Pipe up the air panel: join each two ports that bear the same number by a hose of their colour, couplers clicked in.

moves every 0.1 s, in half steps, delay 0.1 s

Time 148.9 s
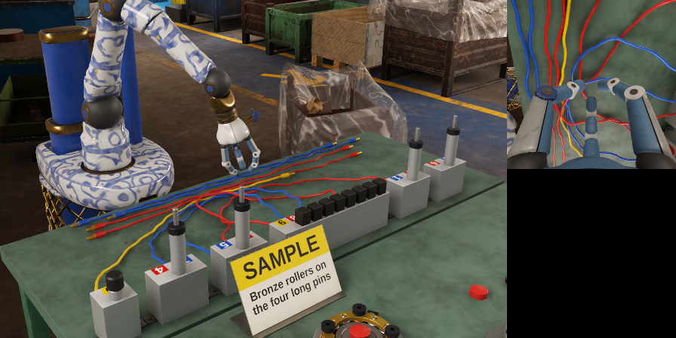C524 R492668632525597506524500403023t500480647i517510647m483510647e412559646

R561514586502474500500
R559522585500474498500
R553530575500476498500
R540532557500484500500
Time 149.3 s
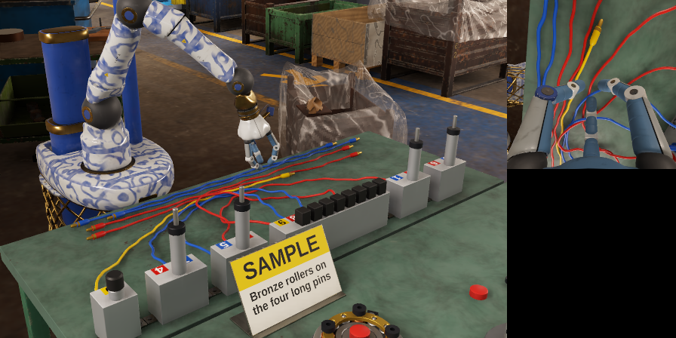C524 R505672651523597511543500410023t500480647i517510647m483510647e423563646

R525528537500492500500
R510516517
R503504504
hold
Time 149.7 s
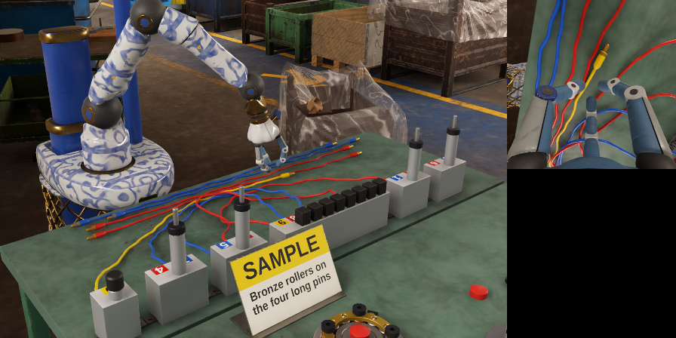C524 R510677658522597512548500412023t500480647i517510647m483510647e431568646

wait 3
R500498498
hold
hold
R518502510488502498500
R535504519473502498500
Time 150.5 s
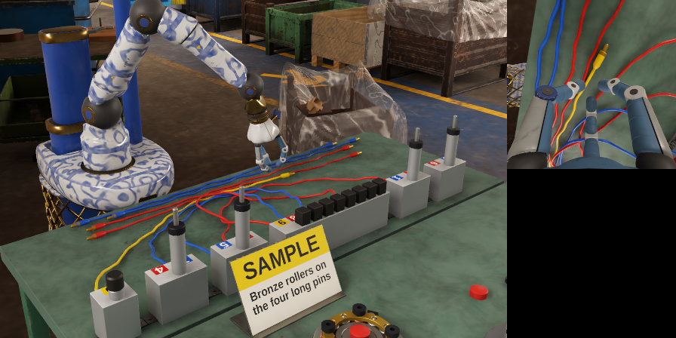C524 R510677658523597512547500412023t500480647i517510647m483510647e431567646

R542506528467504499500
R544508528467504497500
R544510526465504495500
R544512526465504495500
